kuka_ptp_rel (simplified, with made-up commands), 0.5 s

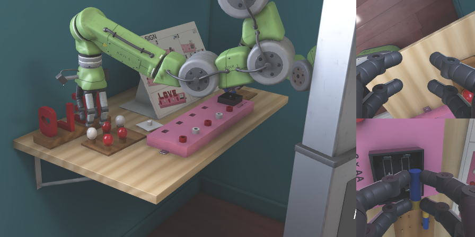R joints 13 -10 37 85 150 116 114, 526 -263 91, 31 8 -95, 91 27 32, 8, tips 18 -12 146, 18 12 146, -18 12 146, -18 -12 146. L joints 33 -26 84 55 119 149 -107, 404 405 176, 0 0 -100, 97 -23 0, 30, tips 18 23 147, 18 -23 147, -18 -23 147, -18 23 147. Torso joints 764. Base. Camera -691 1073 732, 68 -61 -40, -65 -76 4

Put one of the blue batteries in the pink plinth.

R: PTP_REL {A1 -0.49, A2 -0.86, A3 -0.44, A4 1.03, A5 0.92, A6 -1.20, A7 1.11}
R: GRIP(0.0)
L: PTP_REL {A1 0.08, A2 -0.11, A3 0.06, A4 0.06, A5 0.02, A6 0.01, A7 -0.08}
L: GRIP(30.0)
